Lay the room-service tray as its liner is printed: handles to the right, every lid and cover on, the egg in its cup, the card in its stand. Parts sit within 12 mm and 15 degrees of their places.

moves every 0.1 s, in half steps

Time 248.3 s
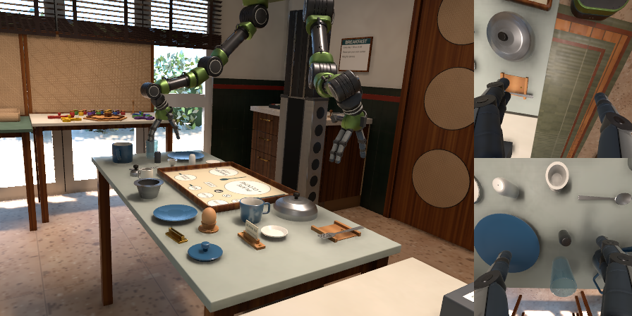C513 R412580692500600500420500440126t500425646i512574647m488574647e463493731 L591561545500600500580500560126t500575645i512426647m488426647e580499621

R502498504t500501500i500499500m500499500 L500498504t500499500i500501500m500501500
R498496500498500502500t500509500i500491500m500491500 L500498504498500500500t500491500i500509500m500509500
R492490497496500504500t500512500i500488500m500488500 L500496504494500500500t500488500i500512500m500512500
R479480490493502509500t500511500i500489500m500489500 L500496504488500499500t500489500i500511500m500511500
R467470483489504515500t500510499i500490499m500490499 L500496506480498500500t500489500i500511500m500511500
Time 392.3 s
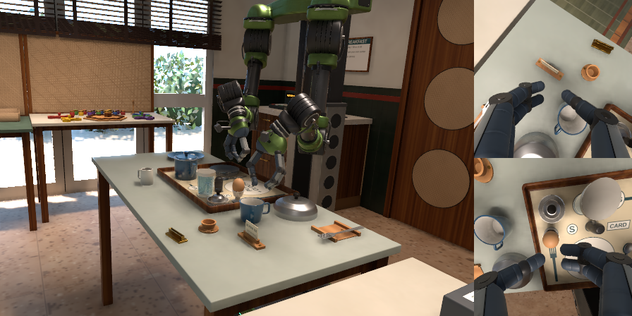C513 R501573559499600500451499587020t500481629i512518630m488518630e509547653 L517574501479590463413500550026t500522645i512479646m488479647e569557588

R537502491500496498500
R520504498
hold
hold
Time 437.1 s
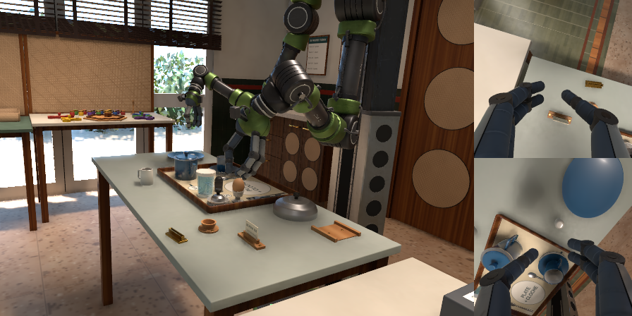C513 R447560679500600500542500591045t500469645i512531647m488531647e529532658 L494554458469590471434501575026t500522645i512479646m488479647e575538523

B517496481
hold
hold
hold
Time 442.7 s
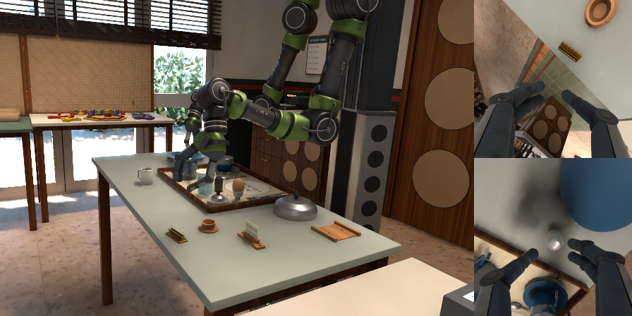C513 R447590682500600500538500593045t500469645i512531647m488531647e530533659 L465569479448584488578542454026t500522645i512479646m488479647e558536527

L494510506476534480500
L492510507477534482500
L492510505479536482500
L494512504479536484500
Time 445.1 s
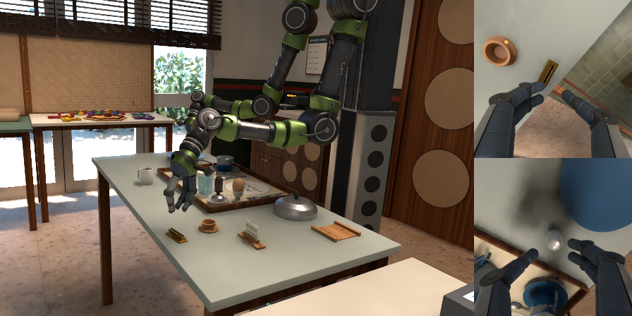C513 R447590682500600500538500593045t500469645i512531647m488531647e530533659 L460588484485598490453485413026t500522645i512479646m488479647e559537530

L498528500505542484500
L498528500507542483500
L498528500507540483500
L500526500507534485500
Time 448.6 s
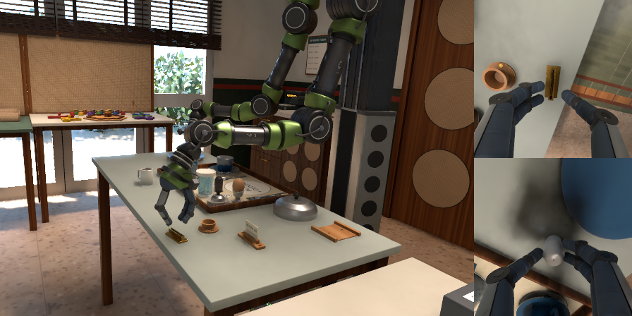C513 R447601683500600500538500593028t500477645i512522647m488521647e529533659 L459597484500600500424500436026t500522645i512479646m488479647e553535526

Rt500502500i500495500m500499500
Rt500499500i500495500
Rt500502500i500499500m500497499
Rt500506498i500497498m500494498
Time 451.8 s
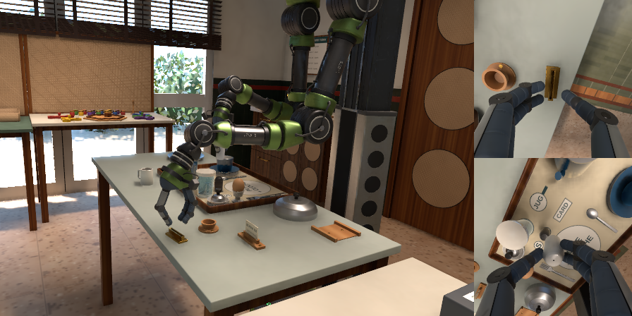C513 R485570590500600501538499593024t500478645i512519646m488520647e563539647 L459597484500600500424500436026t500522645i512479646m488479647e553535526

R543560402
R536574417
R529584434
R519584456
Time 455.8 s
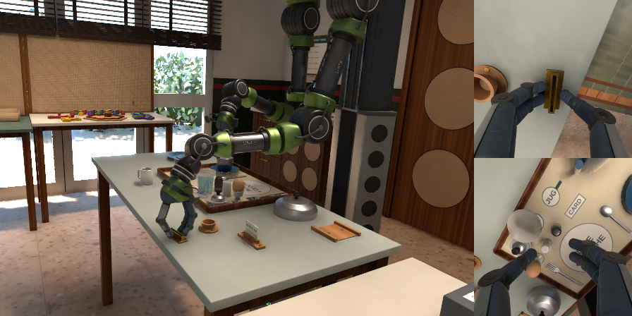C513 R484570584492600502533501595053t500464645i512534647m488534646e562539647 L459606484500600500423500436019t500518645i512482646m488482647e552535526

R441450597505488516500 Lt500495500i500505500m500505500
R438460601507488517500 Lt500495500i500505500m500505500
R438472603508486519500 Lt500495500i500505500m500505500
R438478605506486522500 Lt500495500i500505500m500505500
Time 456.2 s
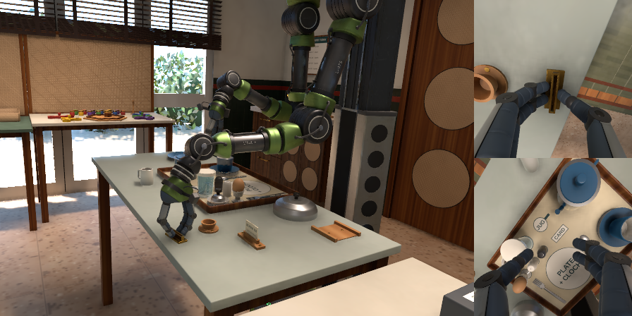C513 R473563602481598504525500597060t500461645i512538647m488538646e563539646 L459606484500600500423500436011t500514646i512486647m488486647e552535526

R436486605506486522500 Lt500498499i500501499m500502499
R436490607506486522500 L502500500t500495497i500503498m500504498
R434492605506486520500 Lt500491496i500506497m500506497
R434494607503488518500 Lt500491496m500507497
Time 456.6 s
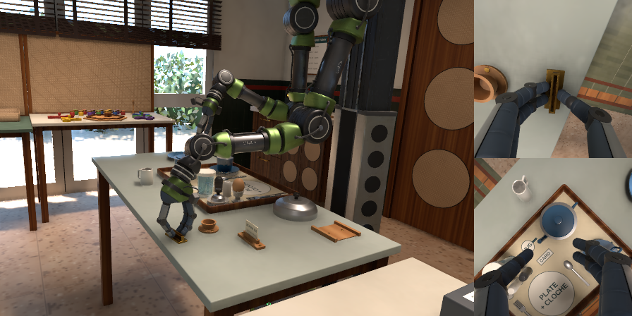C513 R461562621469595504516501599060t500461645i512538647m488538646e562539644 L459606484500600500424500436011t500514646i512486647m488486647e552535526

R434494607503490518500
R434492607503490516500
R438494603503492514500
R441492597503494510500
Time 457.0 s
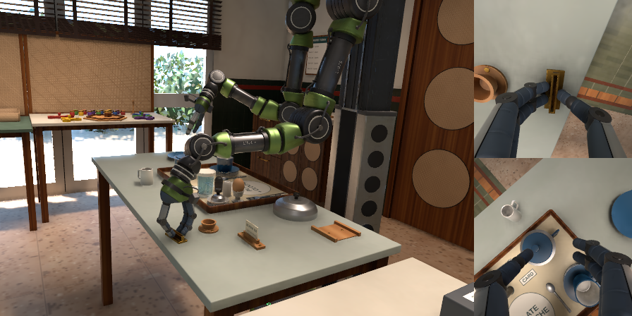C513 R448561640460592503510501599060t500461645i512538647m488538646e555539644 L459606484500600500424500436011t500514645i512486647m488486647e552535526

R450494584503496508500
R459494567502496506500
R474496546
R484496529500498504500
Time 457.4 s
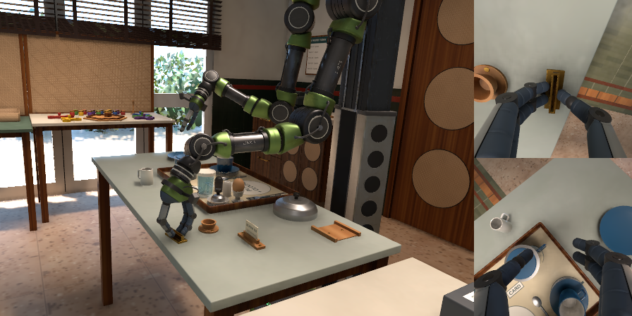C513 R441560651457590503508500600060t500461645i512538647m488538646e546538647 L459606484500600500423500436011t500514645i512486647m488486647e552535526

R493498515500500502500
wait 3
R502498500
hold
L502490500
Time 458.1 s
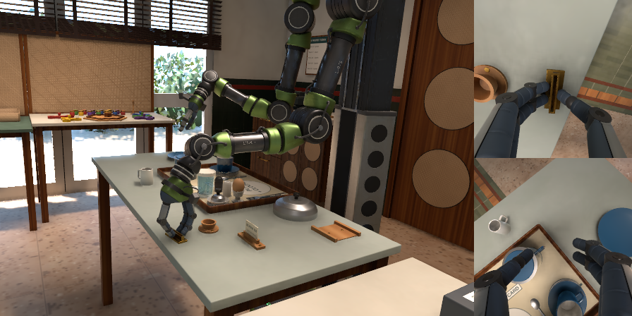C513 R440560652456590503508500600060t500461645i512538647m488538646e545538647 L459606484500600500423500436011t500514645i512486647m488486647e552535526

L502478502
L500454504
L500432506
L503406516
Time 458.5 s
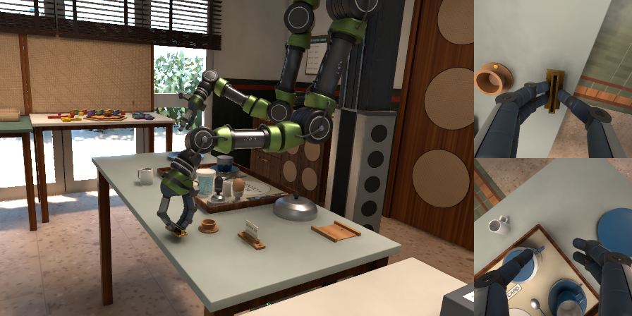C513 R440560652456590503508500600060t500461645i512538647m488538646e545538647 L459601485500600500424500436011t500514645i512486647m488486647e554535526

L504390528500502500500
L508384546
L509388563500504500500
L512400581
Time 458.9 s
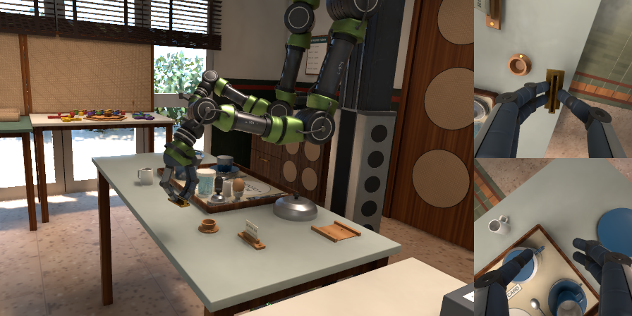C513 R440560652456590503508500600060t500461645i512538647m488538646e545538647 L460583490500600500423500436011t500514645i512486647m488486647e556536529

L513410595500504500500
L514428607
L515440615500504500500
L516454623502504500500
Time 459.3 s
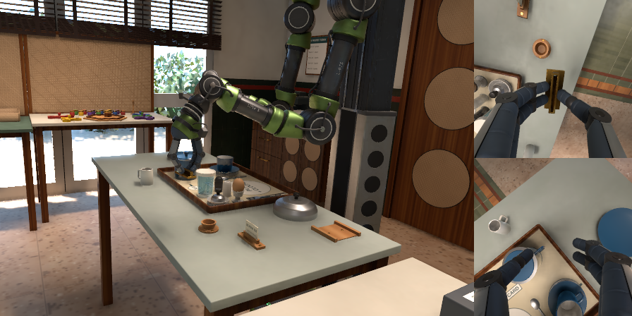C513 R440560652456590503508500600060t500461645i512538647m488538646e545538647 L462566510499600499421499438011t500514645i512486647m488486647e558537533

L518464627502506500500
L518476629502506498500
L518482629500506498500
L518488629500506500500
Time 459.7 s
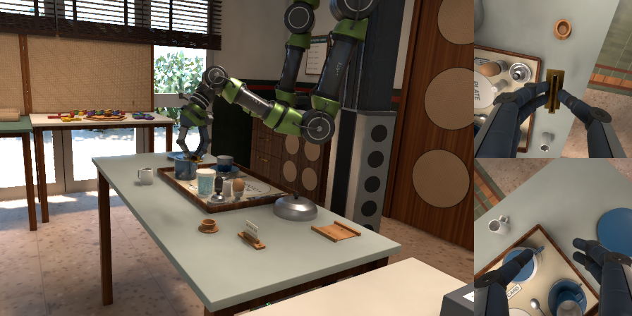C513 R440560652456590503508500600060t500461645i512538647m488538646e545538647 L465561533500600499419499441011t500514645i512486647m488486647e560537537

L518494629502506500500
L518500629502506500500
L518504629
L518510629500504500500
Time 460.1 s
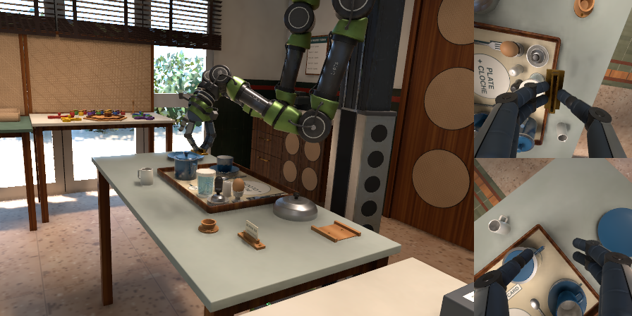C513 R440560652456590503508500600060t500461645i512538647m488538646e545538647 L468561556500600499417499444011t500514645i512486647m488486647e559537541

L518516627502506500500
L518524627502506500500
L518532623
L517544619500504500500
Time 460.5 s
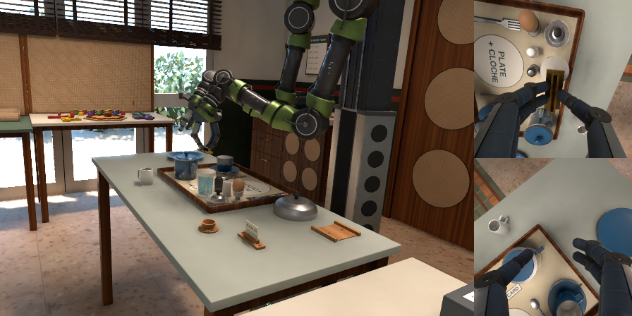C513 R440560652456590503508500600060t500461645i512538647m488538646e545538647 L471565579500600499416499446011t500514645i512486647m488486647e557536547

L517554613
L516570603502504500500
L513582589
L511594569502504500500
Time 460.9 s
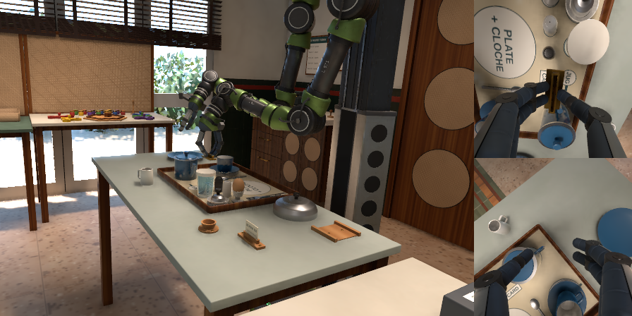C513 R440560653456590503508500600060t500461645i512538647m488538646e545538647 L473577598500600499415499448011t500514645i512486647m488486647e555534554

L508600552
L506594532
L505578518
L504554506
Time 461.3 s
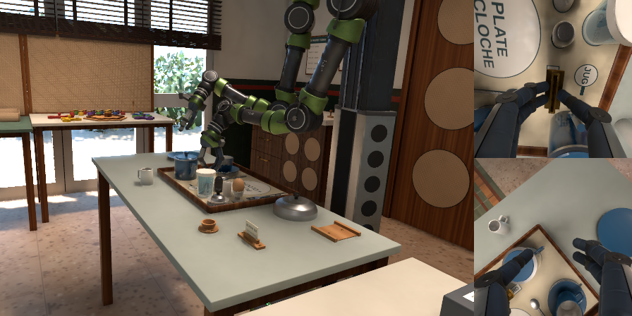C513 R440560652456590503508500600060t500461645i512538647m488538646e545538647 L474594606500600499414500449011t500514645i512486647m488486647e553533557

L504534500
L502516498
L502506498
hold
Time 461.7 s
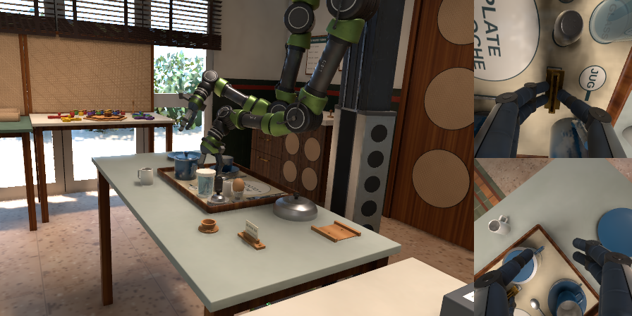C513 R440560652456590503508500600060t500461645i512538647m488538646e545538647 L474599606500600500414500449011t500514645i512486647m488486647e553533557

hold
hold
L504504498500502500500
L504510498
L506516498
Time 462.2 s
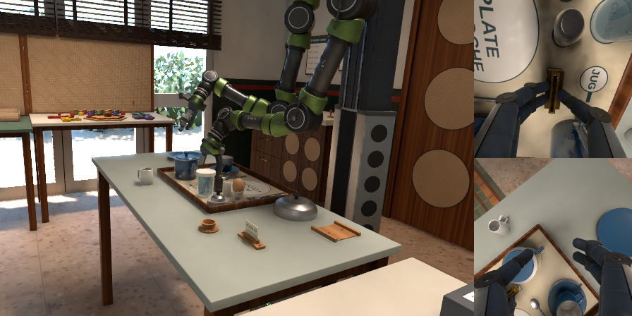C513 R440560652456590503508500600060t500461645i512538647m488538646e545538647 L474600606500600500414500450011t500514645i512486647m488486647e553533557

L504518498
L504518500
L504516498
L502510500
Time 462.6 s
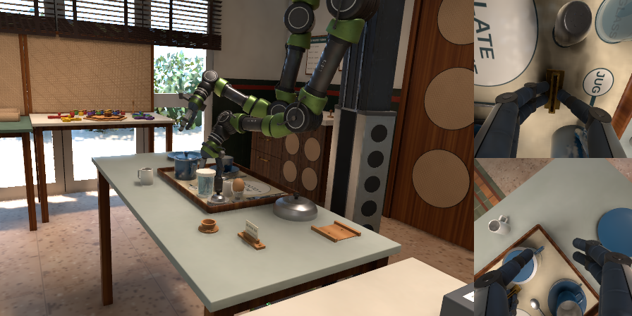C513 R440560652456590503508500600060t500461645i512538647m488538646e545538647 L475604606500600500414500450011t500514645i512486647m488486647e553533557

L502506498
Lt500495497i500504498m500504498
Lt500501499i500499499m500499499
Lt500505500i500496500m500496500
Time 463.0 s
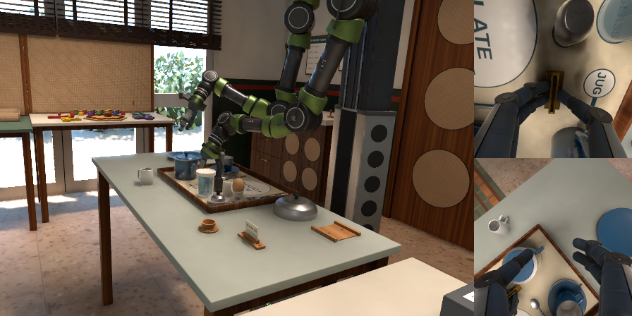C513 R440560652456590503508500600060t500461645i512538647m488538646e545538647 L474604606500600500414500450012t500514645i512485646m488485646e553533558

Lt500506501i500495500m500495500
Lt500506501
Lt500503500i500498500m500498500
Lt500501500
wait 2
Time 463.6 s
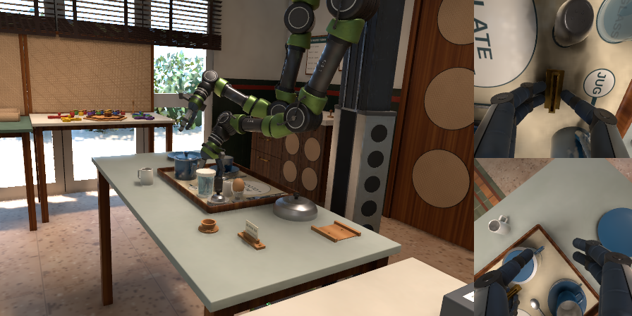C513 R440560652456590503508500600060t500461645i512538647m488538646e545538647 L474604606500600500414500450022t500520645i512481646m488481647e553533558

L502490500
L502480500
L502470498502494504500
L504464496504488506500
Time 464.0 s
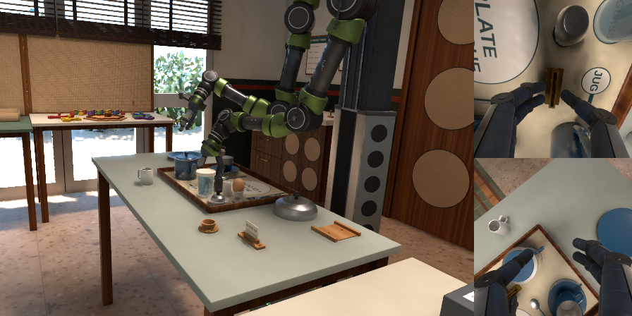C513 R440560652456590503508500600060t500461645i512538647m488538646e545538647 L474601606499600500415499448022t500520645i512481646m488481647e553533557

L506456494509478509500t500496499i500502499m500503499
L506448494513470513500t500499500i500499500m500501500
L505444490515464515500t500497499i500502500m500502499
R502498498 L507444485515460517500t500501501i500500501m500499501
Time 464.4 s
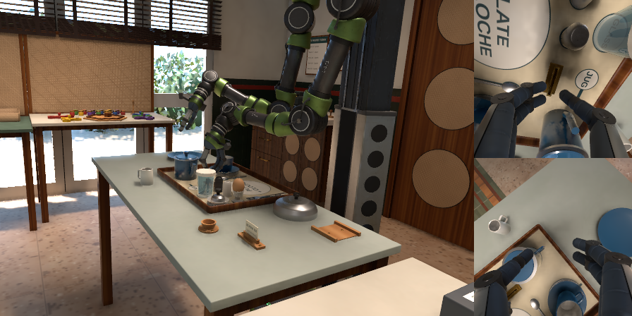C513 R440560652456590503508500600060t500461645i512538647m488538646e545538647 L475592605490599507426498433019t500518645i512482646m488483646e557534554

R497500492 L509444481515460515500
R493502483500500498500 L510448477517460515500
R483508467500502496500 L510452475517460513500
R474512450500504494500 L512458469517460511500
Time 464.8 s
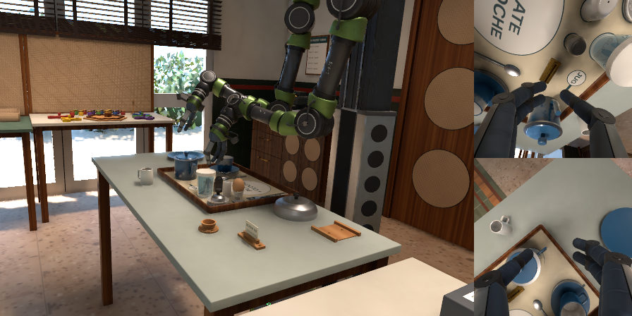C513 R438561649458591503509500600060t500461645i512538647m488538646e544538647 L476583601479597514445500417021t500519646i512482647m488481647e561536550

R462518429499506490500 L511462467517458511500
R451522414499506484500 L513468463519458511500
R444526402498508478500 L513472463519460511500
R442528398496510474500 L515476461519460509500
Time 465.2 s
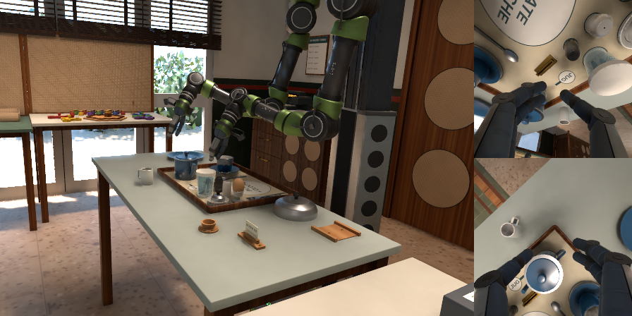C513 R429566634468595504513500599061t500461645i512538647m488538646e535536645 L478577595469593518467507406021t500519646i512482647m488481647e565537546

R442528396496512472500 L515480461519460507500
R442532398494514470500 L515486461519458507500
R442538400494514470500 L515488463519460507500
R444546404494512472500 L515490463521460506500
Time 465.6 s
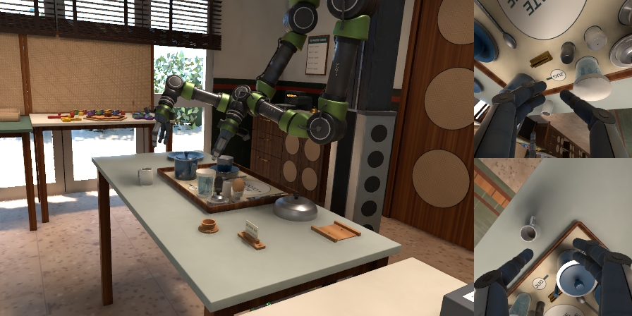C513 R419572616487599503521500598061t500461645i512538647m488538646e518530641 L480575588460589520491518402021t500519646i512482647m488481647e570538542

R451556414494510478500 L515492463521460506500
R460564427495508482500 L515496463521460506500
R472564450497506488500 L513496465520460504500
R484558469497504492500 L513496467522460504500
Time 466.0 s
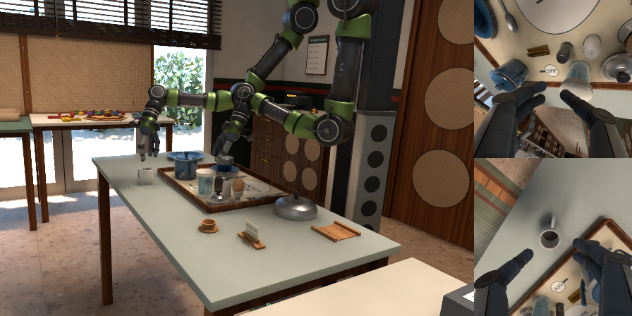C513 R412584604498600501526499597061t500461645i512538647m488538646e504521635 L482574582452585520514531406021t500519646i512482647m488481647e574539538

R493544487498502496500 L513498467522460504500
R500530494 L513500467522460504500
L513500467522460502500
L511500467522460502500
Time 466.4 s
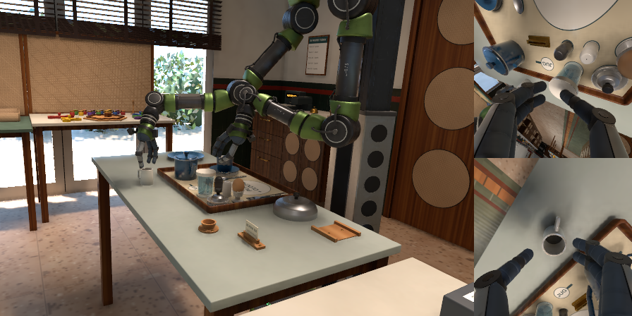C513 R411589602500600500526500596061t500461645i512538647m488538646e501519634 L484574576445581519536544417021t500519646i512482647m488481647e579539534

R502500500500500500500 L512500469524460502500
L512500469524460502500
L512500471524462500500
L512498471524462500500
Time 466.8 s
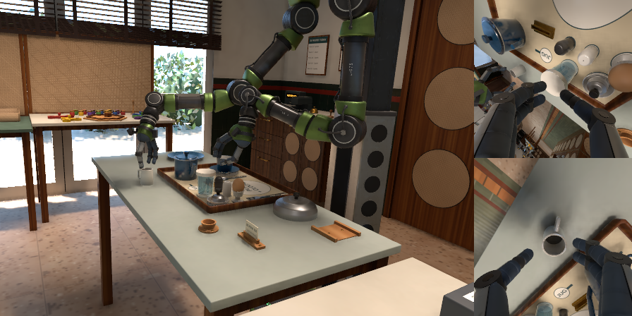C513 R411589602500600500526500596061t500461645i512538647m488538646e500519634 L485574570440578517553555436021t500519646i512482647m488481647e583539532

L512498471524462500500
L512498471524460498500
L512500471524460496500
L510500471524462496500
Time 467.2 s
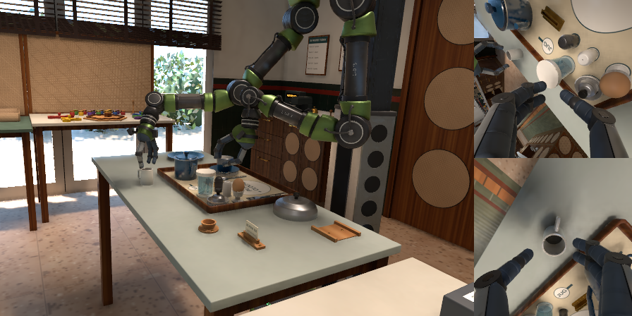C513 R411589602500600500526500596061t500461645i512538647m488538646e500519634 L487574565437577514567562460021t500519646i512482647m488481647e587538531

L510500473524462496500
L510498473524462496500
L510498473524460494500
L510498473521460492500
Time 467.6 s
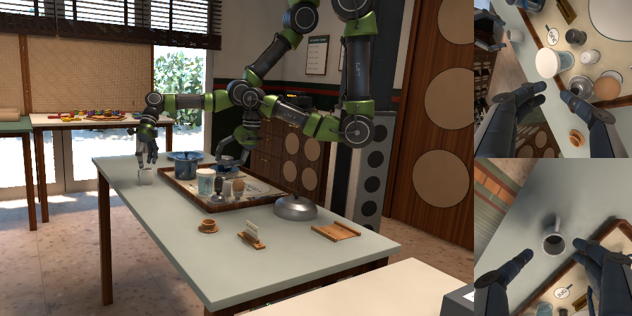C513 R411589602500600500526500596061t500461645i512538647m488538646e500519634 L488574560437577510575564486021t500519646i512482647m488481647e590538531

L510500473521462492500
L510500475521462492500
L510500473523462492500
L510498473523460492500
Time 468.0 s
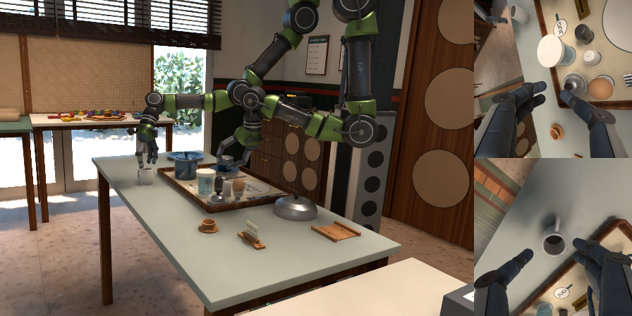C513 R411589602500600500526500596061t500461645i512538647m488538646e500519634 L490574555439579506579560513021t500519646i512482647m488481647e592538532

L510498473521460490500
L508498475521460490500
L508498475521462490500
L508498475519464490500
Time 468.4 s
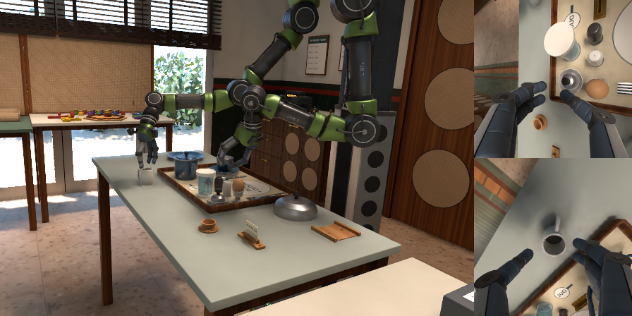C513 R411589602500600500526500596061t500461645i512538647m488538646e500519634 L491574550443582502576552540021t500519646i512482647m488481647e593537533

L507498483513474493500
hold
hold
hold
